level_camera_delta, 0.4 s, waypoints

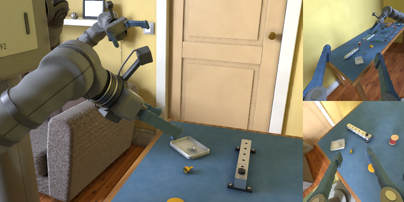R 26 269 607, 63 59 50, 53 14 -84, 66. L -77 151 1156, 47 7 -88, -81 43 -40, 124. Camera 1269, 0 34 94, 100 0 0

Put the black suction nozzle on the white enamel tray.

R663575542470544540469 L500500500
